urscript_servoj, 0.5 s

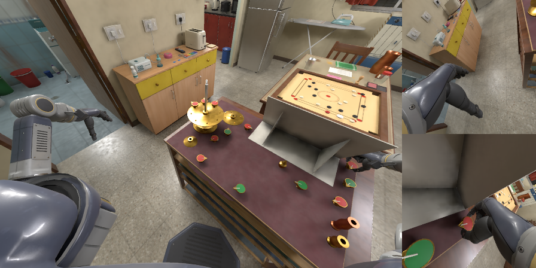R joints 62 66 -51 30 72 -58 -59, 556 -625 860, 2 -14 -99, 99 16 0, 21, tips 15 22 124, 16 71 125, 6 44 67, -10 40 60, -21 40 54. L joints 88 60 -52 83 63 -83 -18, 430 555 984, 0 0 -100, -100 -9 0, 96, tips 15 12 123, 21 -106 124, 4 -106 125, -13 -107 122, -28 -104 102. Torso joints 582. Base. Head 12 49. Camera 109 16 1440, 64 14 -76, 21 -98 0
servoj([1.0755, 1.1585, -0.8969, 0.5308, 1.2553, -1.0080, -1.0226]) # right
rq_move(200) # right
set_thumb([0.015, 0.022, 0.124]) # right
set_index([0.016, 0.071, 0.125]) # right
set_middle([0.006, 0.044, 0.067]) # right
set_ring([-0.010, 0.040, 0.060]) # right
set_little([-0.021, 0.040, 0.054]) # right
servoj([1.5408, 1.0391, -0.9123, 1.4572, 1.0981, -1.4420, -0.3188]) # left
rq_move(0) # left
set_thumb([0.015, 0.012, 0.123]) # left
set_index([0.021, -0.106, 0.124]) # left
set_middle([0.004, -0.106, 0.125]) # left
set_ring([-0.013, -0.107, 0.122]) # left
set_little([-0.028, -0.104, 0.102]) # left
set_torso([0.582])
set_base([0.000, 0.000, 0.0000])
set_head([0.2105, 0.8615])

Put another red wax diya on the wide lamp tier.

servoj([1.0880, 1.2585, -0.8387, 0.4323, 1.3201, -1.1443, -1.2018]) # right
rq_move(240) # right
set_thumb([0.016, 0.033, 0.122]) # right
set_index([0.017, 0.059, 0.123]) # right
set_middle([0.006, 0.045, 0.063]) # right
set_ring([-0.010, 0.041, 0.058]) # right
set_little([-0.021, 0.042, 0.051]) # right
servoj([1.5417, 1.0387, -0.9122, 1.4577, 1.0985, -1.4422, -0.3193]) # left
set_base([0.000, 0.000, -0.0001])
